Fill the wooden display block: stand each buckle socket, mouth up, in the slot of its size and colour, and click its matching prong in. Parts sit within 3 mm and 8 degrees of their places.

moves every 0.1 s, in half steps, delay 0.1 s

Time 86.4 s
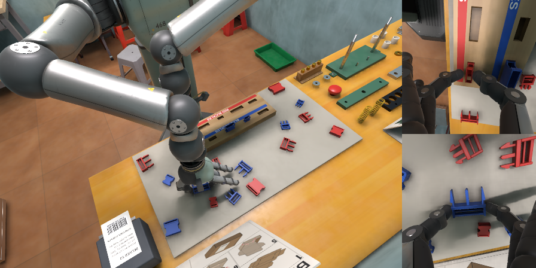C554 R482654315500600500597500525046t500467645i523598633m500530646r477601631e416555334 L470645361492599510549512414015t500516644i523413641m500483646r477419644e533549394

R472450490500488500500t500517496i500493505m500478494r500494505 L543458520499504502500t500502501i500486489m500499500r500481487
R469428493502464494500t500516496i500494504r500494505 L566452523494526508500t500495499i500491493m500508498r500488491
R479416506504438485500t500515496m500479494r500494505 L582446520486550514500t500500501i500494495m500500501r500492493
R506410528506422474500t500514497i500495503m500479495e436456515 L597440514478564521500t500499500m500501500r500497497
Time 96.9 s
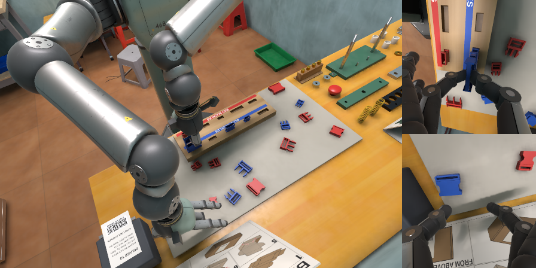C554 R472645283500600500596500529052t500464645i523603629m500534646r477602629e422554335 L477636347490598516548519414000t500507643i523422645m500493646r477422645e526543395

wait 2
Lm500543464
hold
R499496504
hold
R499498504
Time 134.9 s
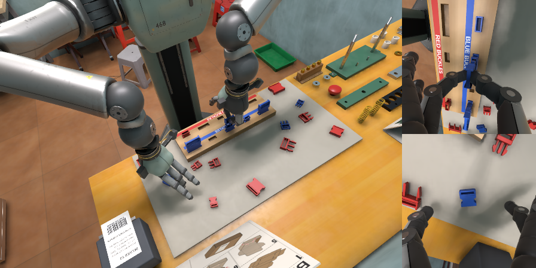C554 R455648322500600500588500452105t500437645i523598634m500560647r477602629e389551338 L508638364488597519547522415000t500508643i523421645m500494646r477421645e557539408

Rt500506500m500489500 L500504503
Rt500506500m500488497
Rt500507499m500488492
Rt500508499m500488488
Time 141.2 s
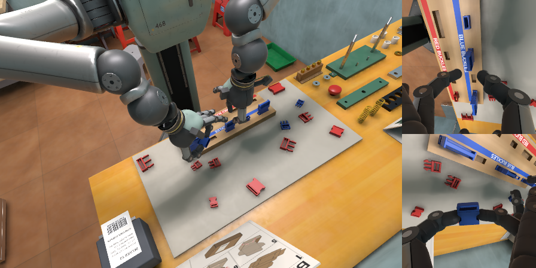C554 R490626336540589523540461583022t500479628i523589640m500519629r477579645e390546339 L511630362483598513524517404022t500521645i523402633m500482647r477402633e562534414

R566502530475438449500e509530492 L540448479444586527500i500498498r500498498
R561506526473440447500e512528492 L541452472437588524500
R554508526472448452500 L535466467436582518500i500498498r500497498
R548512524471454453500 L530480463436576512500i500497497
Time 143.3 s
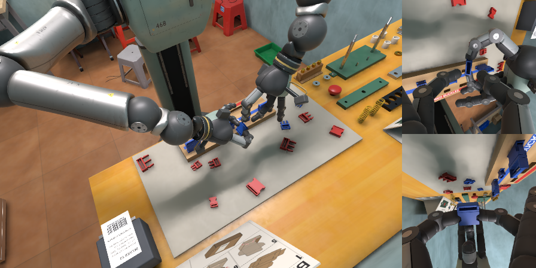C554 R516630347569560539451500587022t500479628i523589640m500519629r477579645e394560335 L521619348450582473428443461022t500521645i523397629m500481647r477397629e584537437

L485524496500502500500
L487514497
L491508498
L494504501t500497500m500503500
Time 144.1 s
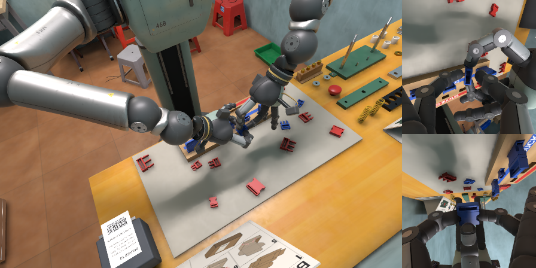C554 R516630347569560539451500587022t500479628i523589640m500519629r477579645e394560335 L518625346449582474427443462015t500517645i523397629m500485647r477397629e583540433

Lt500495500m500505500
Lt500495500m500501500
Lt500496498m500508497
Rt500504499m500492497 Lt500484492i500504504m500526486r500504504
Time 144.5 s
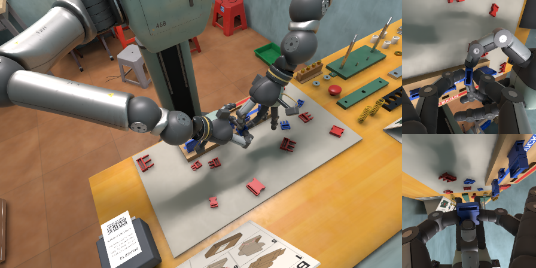C554 R516630347569560539451500587022t500479628i523589640m500519629r477579645e394560335 L518625346449582474427443462008t500513645i523397629m500487647r477397629e583540433

R500496503t500501500m500499500 L500496503t500474484i500506505m500541472r500506505
R497494500t500499500m500501500 Lt500471481i500506505m500544466r500506505
R491490498 L502498504t500471482i500506505m500544467r500506505
R479486491t500499499m500500499 L504502508i500506505r500506505
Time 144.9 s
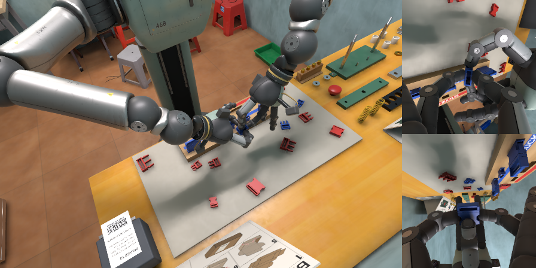C554 R516629347569560539451500587024t500478628i523589640m500520630r477579645e393560335 L518625346449582474427443462004t500511644i523402633m500489646r477402633e583540433

R465482482t500499499m500500499 L503504515i500507505r500507505
R450480472502500501500t500495500i500504497m500505500r500508496 L492504519510490500500i500506505
R438478462503504505500t500492501i500506496m500509501r500514492 L476504519529470503500
R431478452512516517500t500498501i500511492m500503501r500518488e462476515 L463504517542452503500i500504502r500505503
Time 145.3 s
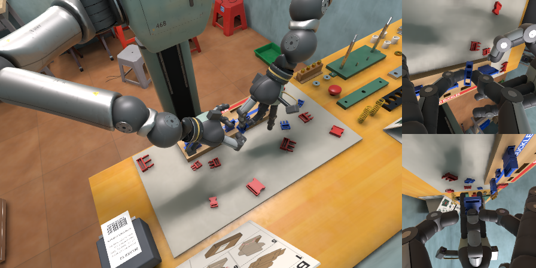C554 R509626343569560539451499587027t500477628i523589640m500521629r477580644e387558337 L518626348450582474429444458004t500510644i523409639m500489646r477410639e584540434

R429480442525536539500r500513491 L457506514550444499500i500502501r500506503
R429486432531552556500r500511492 L453508513553438495500e447488439
R432496422531564566500r500507495 L451512512556434491500r500505503e436492430
R440512415528574570500i500504497r500504496 L450516511556430489500r500505503e430500428
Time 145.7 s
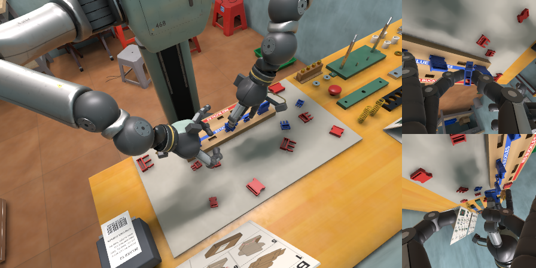C554 R494622330561571534476476594033t500474628i523597634m500525630r477598633e380552340 L509628352458590487454466418004t500510644i523416643m500489646r477416642e576539425

R454530414523582570500i500504496 L451520509552428483500
R473548419516586569500r500501499 L457524509548430479500r500502501
R494564428508590566500i500503497r500504496 L462528508543432478500
R511574445499592558500r500504496e638506486 L470532509538438479500
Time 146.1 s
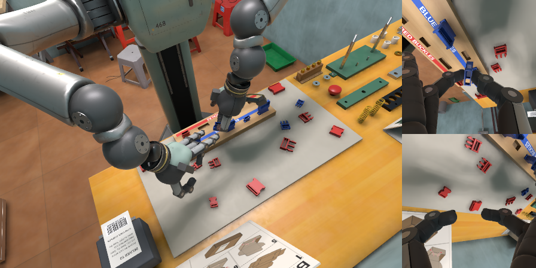C554 R482628311535591519547465581032t500474629i523600631m500524630r477599632e394545338 L499632354470595505503506400004t500510644i523416643m500489646r477420645e561540410

R528578466492590551500r500504496 L477534507528446481500
R534572487491580539500r500502498 L485532506517460485500
R535562505491562526500 L492528504508480494500
R528542510493540515500 L497520503
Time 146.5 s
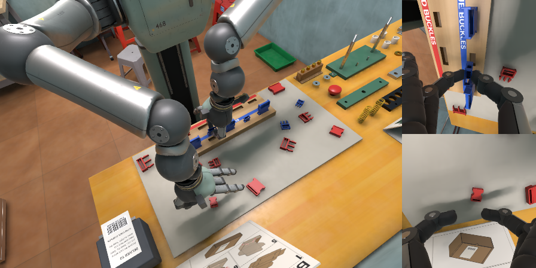C554 R486644302507600504594492533032t500474629i523602629m500524630r477599632e420549336 L493640355479596517543525413004t500510644i523416643m500489646r477420644e550546402

R514520509495518506500 L497510503
R503504505
hold
hold
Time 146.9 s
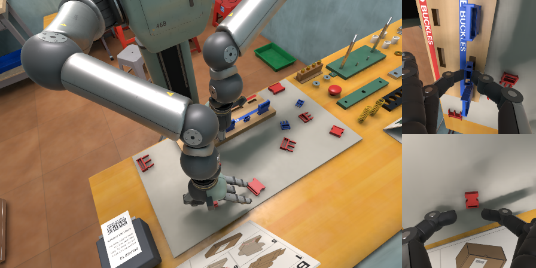C554 R489650302500600500599500515032t500474629i523602629m500524630r477599632e428553336 L493643355479596517545525414004t500510644i523416643m500489646r477419644e550548401

hold
hold
L503498503
R500498503
hold
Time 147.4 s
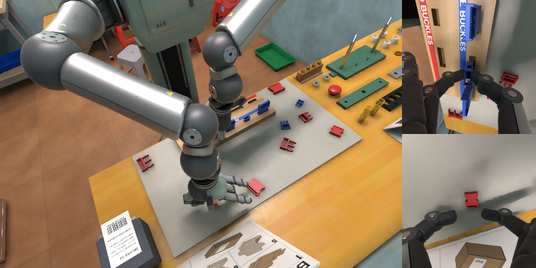C554 R490650302500600500599500516032t500474629i523602629m500524630r477599632e428553336 L493643355479596517544525414004t500510644i523416643m500489646r477419644e550548401

hold
R500496503500486500500 L500498503
R500496503500468500500
R500494503499446502500
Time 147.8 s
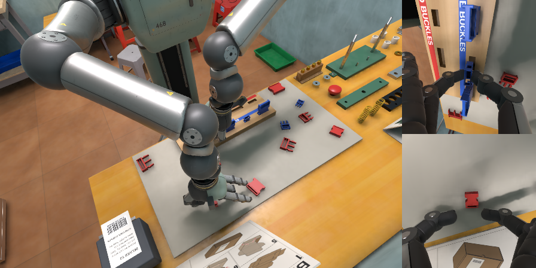C554 R490650302500600500597500523032t500474629i523602629m500524630r477599632e428553336 L493643355479596517544525414004t500510644i523416643m500489646r477419644e550548401

R500494503499426502500e516480508
R500494503500412500500
R500494503500406500500r500503498e505492504
R501494506498402499500e503502500 Lt500473484m500544466r500501500
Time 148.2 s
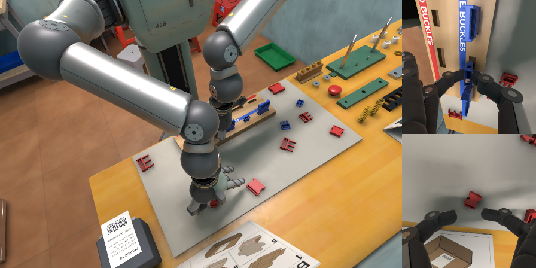C554 R490649302500600500569500572032t500474629i523602629m500524630r477599632e429549338 L493642355479596517544525414004t500510644i523416643m500489646r477419644e550548401

R499494504498398499500r500504496
R501494506500396500500r500502498e507502501
R501494506499394502500 Lr500502501
R501496506499394502500e504504501
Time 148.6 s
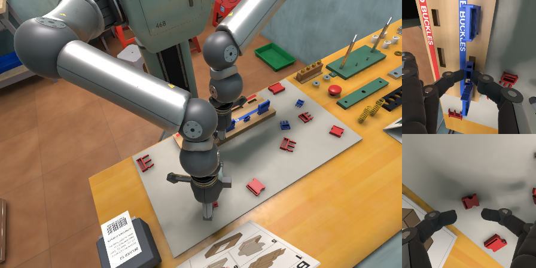C554 R490648303500600500499500600032t500474629i523602629m500524630r477602630e429548338 L493642355479596517544525414004t500510644i523416643m500489646r477421645e550547401

R501496506497394500500e503506500
R499500507500396500500
R499500507500396500500e506504499
R501502506500400500500e504510498
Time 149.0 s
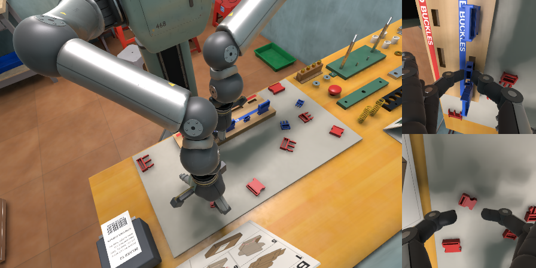C554 R490648304500600500429500570032t500474629i523602629m500524630r477602629e429547338 L493642355479596517544525414004t500510644i523416643m500489646r477422645e550548401

R499504504499404502500e504512498
R501504506499410502500
R501502506500418500500e503506500
R500500503498440499500
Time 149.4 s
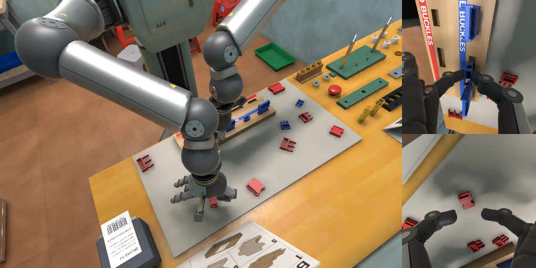C554 R490650304500600500400500507032t500474629i523602629m500524630r477602629e429548338 L493643355479596517544525414004t500510644i523416643m500489646r477422645e550547401

R499502502500464500500
R500500503500484500500
R500500503
hold
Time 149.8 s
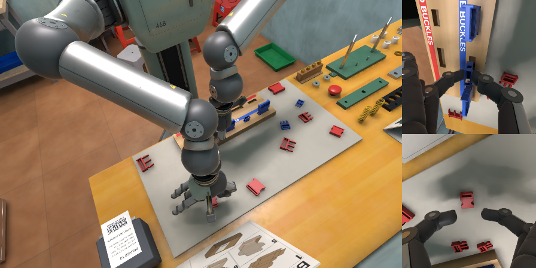C554 R490650304500600500401500483032t500474629i523602629m500524630r477602629e429548338 L493643355479596517544525414004t500510644i523416643m500489646r477422645e550548401

hold
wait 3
R502496504
hold
hold
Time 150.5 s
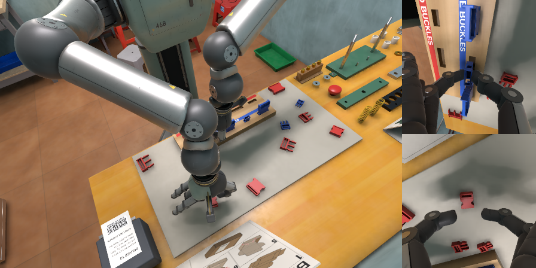C554 R490650304500600500401500484032t500474629i523602629m500524630r477602629e429548338 L493643355479596517544525414004t500510644i523416643m500489646r477422645e550547401

hold
R503514503 L503506503503502503500
R506528502 L503514503506502505500
R506534502 L503516503
R502530501 L503510503
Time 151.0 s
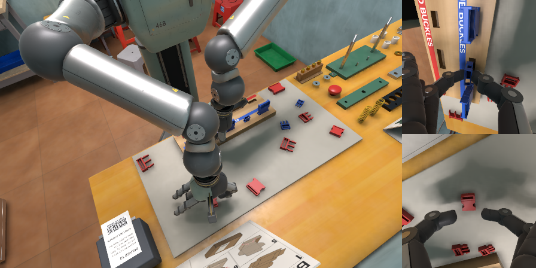C554 R490653305500600500401500483032t500474629i523602629m500524630r477602629e430550338 L493644355477595520543528414004t500510644i523416643m500489646r477422645e549549400

R499524502 L506506502
R497516503 L507502501
L504502501
R500500503 L500506503
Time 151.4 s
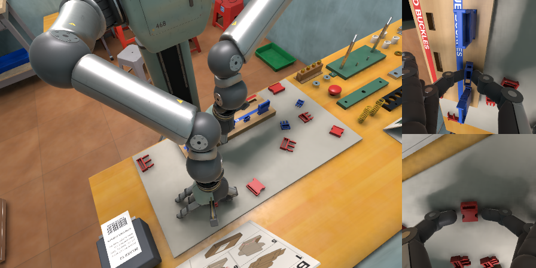C554 R491659304500600500401500483032t500474629i523602629m500524630r477602629e431554337 L494646355477595520543529414004t500510644i523416643m500489646r477422645e550550400

L496506505493498489500
Rm500500501 L493504505488498483500
L496500505490498487500
L499500504
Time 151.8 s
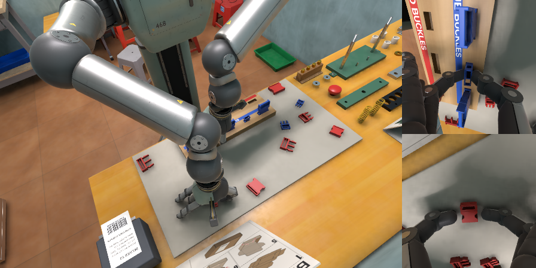C554 R491659304500600500401500484031t500474629i523602629m500524630r477602629e431554337 L493647355483597516545522414004t500510644i523416643m500489646r477422646e548549400

hold
hold
Lm500545465
hold
Rm500501501
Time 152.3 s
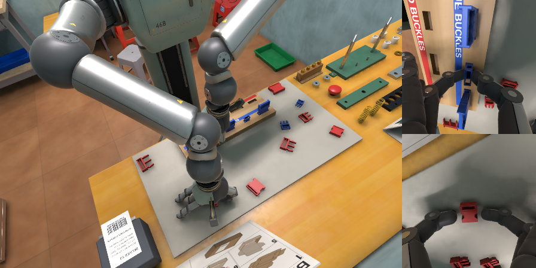C554 R491659304500600500401500484031t500474629i523602629m500524630r477602629e431554337 L493647355485598514546520414004t500510644i523416643m500489646r477422646e548549400

Rm500501502 L500500503
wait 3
R502500501t500503500m500497500 L496502505495500491500
Rt500507500m500493500 L495506506490500484500t500479489i500496498m500537476
Rt500510500m500490500 L495506506492500488500t500493497i500499499m500514494
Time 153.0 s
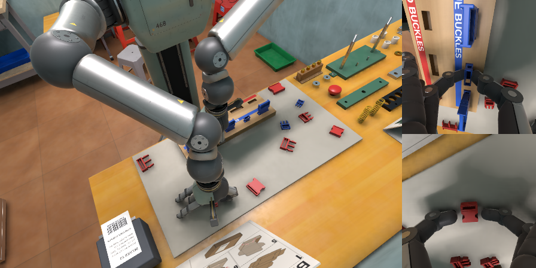C554 R491659304500600500401500484030t500475629i523602629m500524630r477602629e431554337 L493648356489599512547516413004t500511644i523416643m500489646r477422646e547549399

Rt500500499m500498499 L497502503495500496500t500501500i500501500m500500501
Rt500503498i500496503m500494497r500496503 L500502503i500501501m500499500
Rt500505497i500494505m500490495r500494505 Lt500501500i500503502
R502496501t500508497i500494505m500487494r500494505 L500496503t500501500m500500499
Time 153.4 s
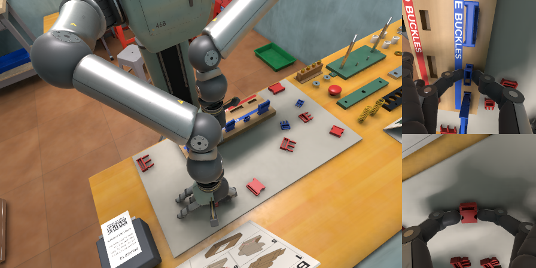C554 R491659304500600500401500484019t500480628i523601630m500517629r477601630e432554337 L493649356493599509548511413008t500512644i523415643m500487647r477422646e546548399

R502494501t500508497i500494505r500494505 L500486503t500504500i500497499m500498499r500495498
R500488503t500508497i500494505m500489495r500494505 L502474501t500508500i500491494m500494499r500489494
R502482504i500494505m500488495r500494505 L502464501t500509501m500493500r500484490
R504466508498502499500i500493505r500494505 L507460501t500506501i500489492m500495500r500484489
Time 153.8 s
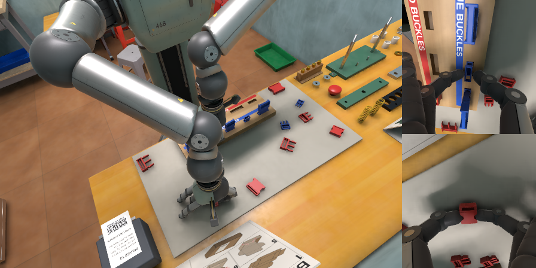C554 R491657304500600500401500484016t500482628i523596635m500516629r477596635e432553337 L493645356492599509548512413016t500517644i523413641m500483646r477416642e546546399

R504450514500506500500t500508496i500493504m500487494r500493505 L513460500499504502500t500502501m500499501r500487491
R510438526504520495500i500493504r500493504 L521456499494526508500i500486489m500501500r500491493e521466522
R517434542510536488500i500493504r500496503 L531450497486548514500r500494495
R524432556518550478500i500493504r500496502 L542446496478564521500i500492493r500496497
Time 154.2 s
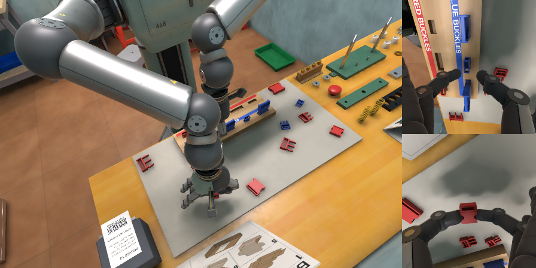C554 R493647308503600502400503494016t500482628i523588640m500516630r477588640e429548338 L496636355490599506535510407022t500520645i523403634m500481647r477401632e549541403

R530438568526558472500i500493504r500495503 L548448498471572523500
R533444576537564468500i500493504r500499500 L554448497463576524500
R538452580545566464500 L557450497458576523500
R540460581552564465500 L559454497454576519500
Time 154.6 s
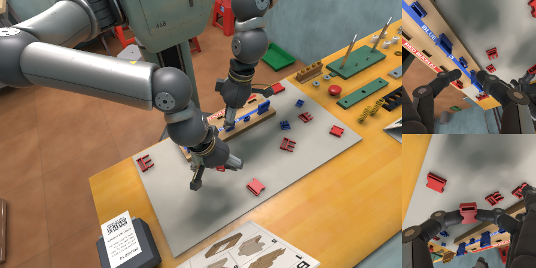C554 R500634323528595516411520540016t500482628i523580644m500516630r477581645e413549335 L507625353473596492482487403022t500520645i523398629m500481646r477397629e565534416

R541470580555558467500 L559460494452574515500e565500579
R542480575558552470500 L559466491450570511500
R541490567556542473500 L550476489452562508500
R540502556547530477500 L530500488461552504500
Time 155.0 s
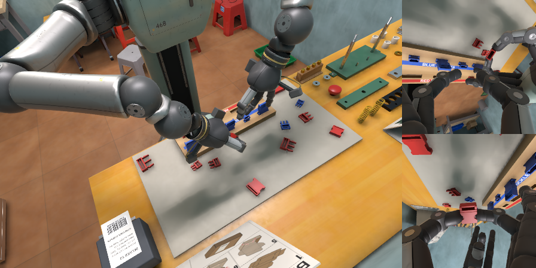C554 R510628340558575532440512579016t500482628i523578645m500516630r477582644e396564335 L519617351456587477440452436021t500520645i523398629m500481646r477398629e581534434

R534512541535518479500e487558503 L510516485470538499500
R519510524521508486500e496534502 L500516490483520499500
hold
hold
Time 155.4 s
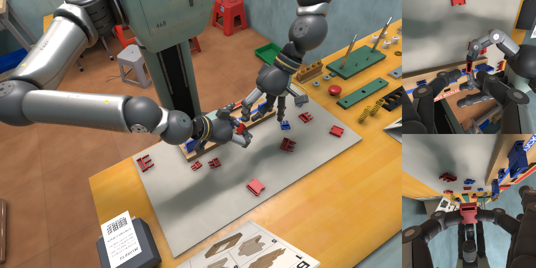C554 R516629347569560540450500587016t500482628i523578645m500516630r477582644e391575335 L522619348449582473428442461021t500520645i523398629m500481646r477398629e585537438

hold
hold
hold
R500502500
